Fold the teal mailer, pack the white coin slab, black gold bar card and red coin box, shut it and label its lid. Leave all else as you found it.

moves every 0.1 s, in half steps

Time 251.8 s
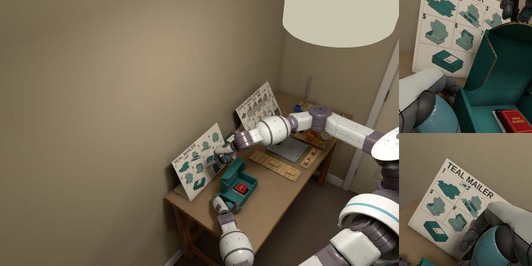C541 R502812535500600500419500559016t522539654i530576654m506577655e632759559 L508864506547567558578500438119t522520648i530367651m506370654e530807349

R513512494499502499500t500499500i500501501m500501500
R522520488497504494500t500495500i500505501m500505500
R522524488497502494500t500492500i500508500m500508500
R515518492496500496500t500491500i500508500m500508500
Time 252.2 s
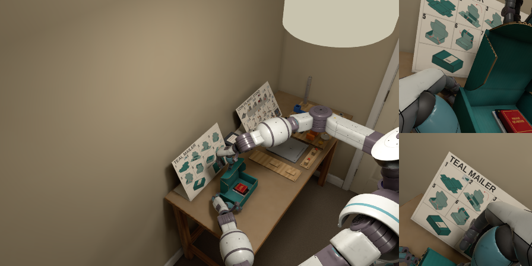C541 R505815533503600499420503560028t522534654i530582655m506582655e633760560 L508864506547567558578500437119t522520648i530367651m506370654e530807349

R512518492495500494500 Lt499476504i500525506
R515518489493500493500
R519520485492500488500m500501500
R525522483491500487500
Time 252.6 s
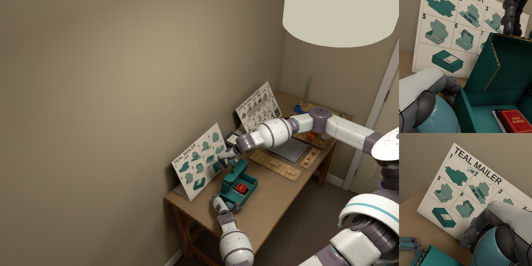C541 R509819530509599494420511560035t522530653i530586655m505586655e634762560 L508864506547567558578500437119t522520648i530367651m506370654e530807349

R532530476487500482500e499508496
R538540471484500479500t499498500e500512497
R540544469486500478500
R538548471488500484500
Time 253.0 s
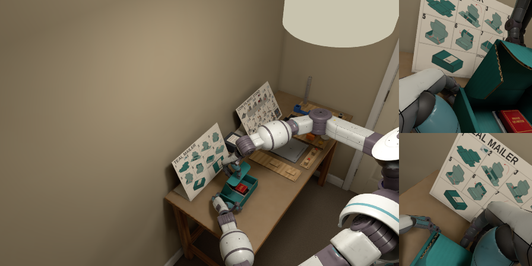C541 R517826524522596484423527558038t521528654i530586655m505586655e634765560 L508864506547567558578500437119t522520648i530367651m506370654e530807349

R535542473501500501500
R534538478513500518500t500501499
R528528480520500525500t500503499i499500499
R520522487519500524500t501504499
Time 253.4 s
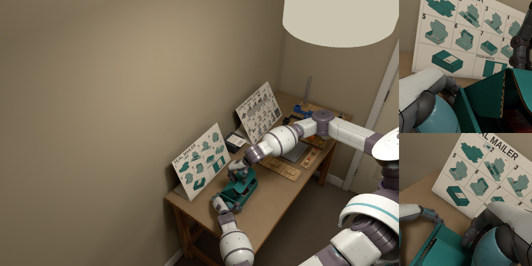C541 R522832520511599493421513560039t521526653i530586655m506587655e640769562 L508864506547567558578500437119t522520648i530367651m506370654e530807349

R512520489516500523500t501505500e525512513
R509522492514500522500t501504500i500498500m500498500
R510524493517500525500t501506499i500496500m500498499
R510528493521500527500
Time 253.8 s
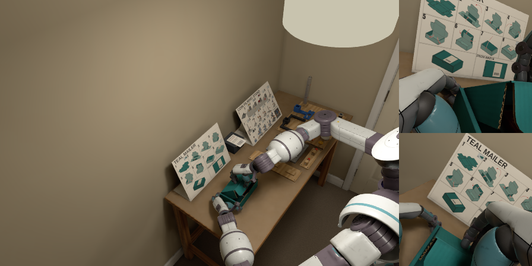C541 R524836519495600504420494560036t521528653i529583654m506585654e644772564 L508864506547567558578500437119t522520648i530367651m506370654e530807349

R507530493521500527500t500506499m500498499
R503532497517500525500i500498500e514530498
R500532500513500520500
R499532501511500515500
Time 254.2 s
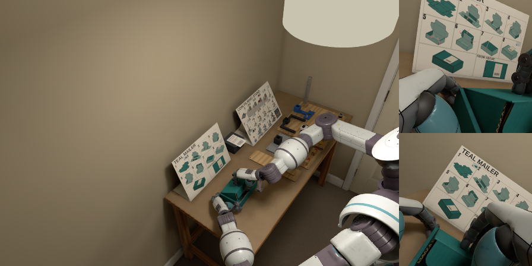C541 R525841519480597515423475558033t521529653i529581654m506584654e648778564 L508864506546567558578500438119t522520648i530367651m506370654e530807349

R500530500509500513500t501504500
R501524499511500515500t501503500i500501500m500501501
R504524496513500518500t501502500i500502500
R506520495515500519500t501502500e506524495
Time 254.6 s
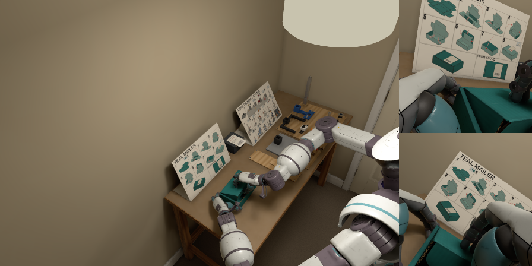C541 R525846518471593522426463556035t521528653i529582654m506585654e650784564 L507864506546567558578500438119t522520648i530367651m506370654e530807349

R506518495i500502501
R503512497505500506500t500502500
Rt500502500
hold
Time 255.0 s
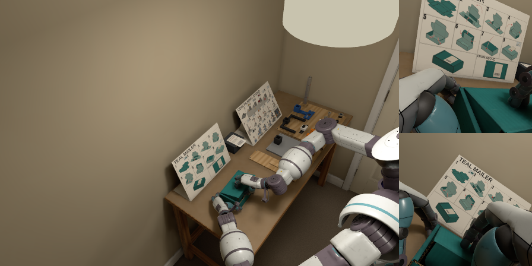C541 R526848517467591525427459554038t521526654i529584655m506586655e650786563 L507864506546567558578500438119t522520648i530367651m506370654e530807349

hold
hold
R499504501492500491500t501503500i501501500m501500500
R499506501485500481500
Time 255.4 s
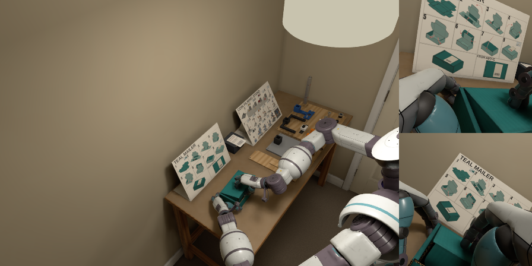C541 R527848517471593522426463556040t521525654i530584655m506587655e650786563 L507864506546567558578500438119t522520648i530367651m506370654e530807349

R500508500479500473500m500499500
R503508497477500469500t500503499e487474504
R503506497477500472500e486474502
R500502497480500475500
